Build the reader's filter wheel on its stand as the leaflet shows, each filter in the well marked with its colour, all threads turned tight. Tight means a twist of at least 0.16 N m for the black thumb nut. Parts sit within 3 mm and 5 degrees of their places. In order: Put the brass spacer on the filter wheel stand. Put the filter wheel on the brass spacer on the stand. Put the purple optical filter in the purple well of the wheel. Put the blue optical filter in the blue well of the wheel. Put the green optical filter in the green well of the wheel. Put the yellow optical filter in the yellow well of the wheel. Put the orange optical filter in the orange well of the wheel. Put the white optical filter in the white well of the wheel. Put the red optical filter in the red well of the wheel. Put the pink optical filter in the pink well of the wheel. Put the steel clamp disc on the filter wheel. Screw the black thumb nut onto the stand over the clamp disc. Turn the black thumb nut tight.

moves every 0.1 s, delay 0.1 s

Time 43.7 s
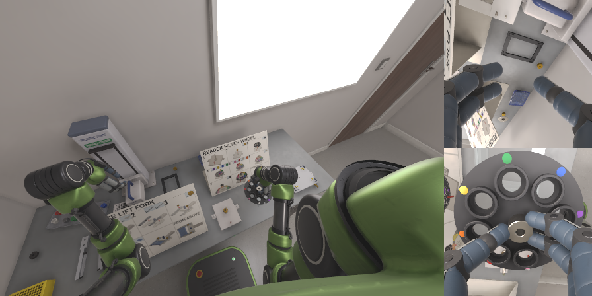C551 R546674332503600499558498419015t500484645i512516646m488516646e546657242 L397632321514596524436490576032t500525646i512476647m488476647e425653254

B483565460
B484561463
B485554467
B487545472
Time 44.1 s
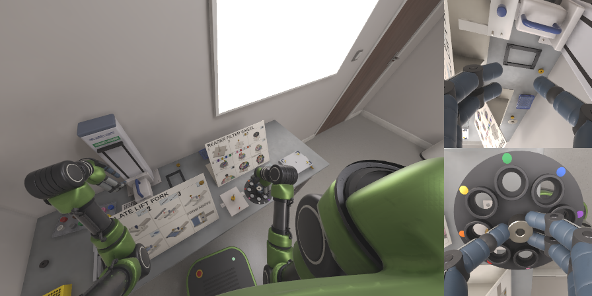C550 R546673333503600499558498419015t500484645i512516646m488516646e547657243 L397633321515596524436491576032t500525646i512476647m488476647e426653255

B489536477
B492526484
Rt500511496i500490496m500490496 B495515491
hold
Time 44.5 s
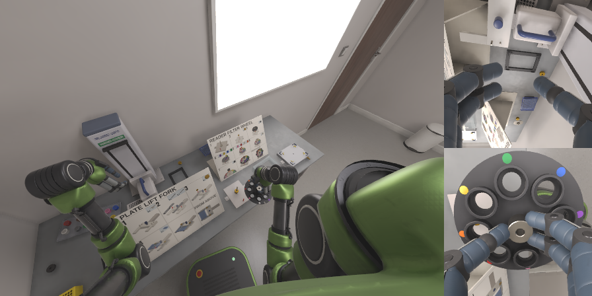C550 R546673333503600499558498419015t500484645i512516646m488516646e547657243 L398633321515596524436490576032t500525646i512476647m488476647e427653255

hold
hold
hold
hold
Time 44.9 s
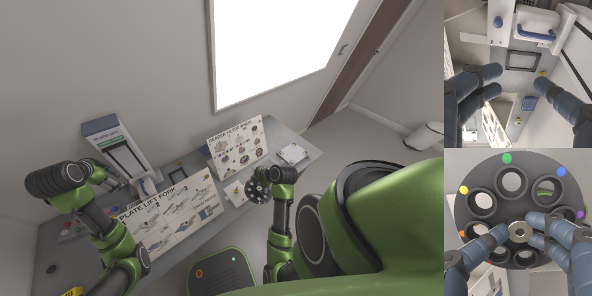C551 R545674332503600499558498419015t500484645i512516646m488515646e545657242 L397632321514596524436490576032t500525646i512476647m488476647e425653253

hold
hold
hold
hold
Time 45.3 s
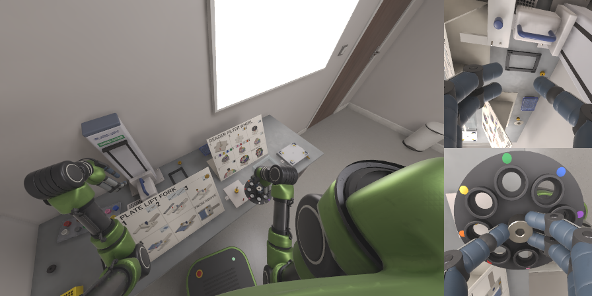C551 R546674332503600499558498419015t500484645i512516646m488515646e546657242 L397633321515596524436490576032t500525646i512476647m488476647e426653254

R490506503501497501500
R477514505501494502500
R463526508501489502500
R455534508501486502500
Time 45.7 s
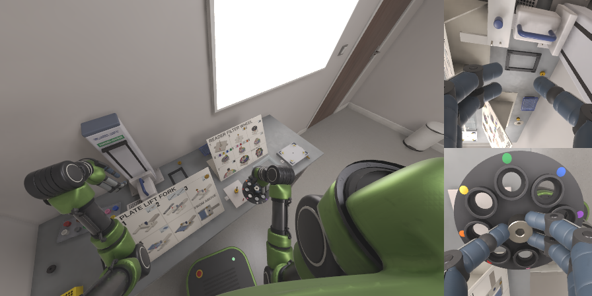C551 R540677334502600500563499422015t500484645i512516646m488515646e547657242 L397632321515596524436490576032t500525646i512476647m488476647e425653254

R454537506500483502500
R459535503500482502500
R472525500500486501500
R485514499500491501500
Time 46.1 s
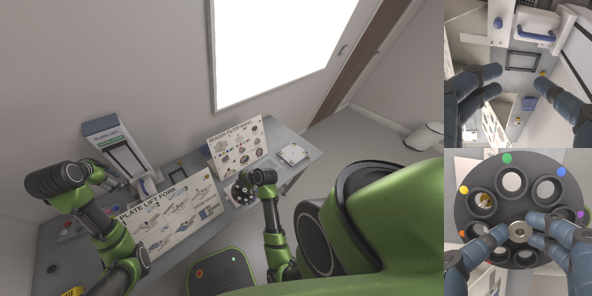C551 R527688336501600500576499435015t500484645i512516646m488515646e551657242 L397633321515596524436490576032t500525646i512476647m488476647e426653254

hold
R499500499
hold
hold
hold
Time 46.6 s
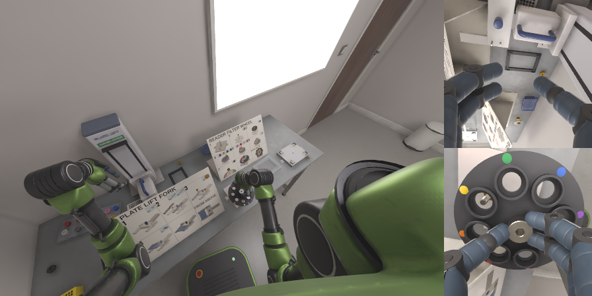C551 R526690336500600500578500437015t500484645i512516646m488515646e551657242 L397633321515596524436490576032t500525646i512476647m488476647e426653254

hold
R501499500
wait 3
R496501511
R491502522
R489503529500499499500
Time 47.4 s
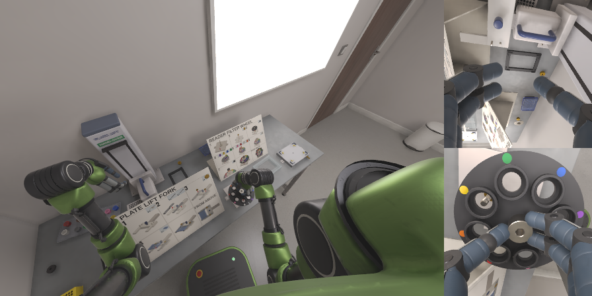C551 R525690337500600500578500437015t500484645i512516646m488515646e550658245 L397632321515596524436490576032t500525646i512476647m488476647e426653254

R489502527
R492501520
R495500513
R497502506500500500500
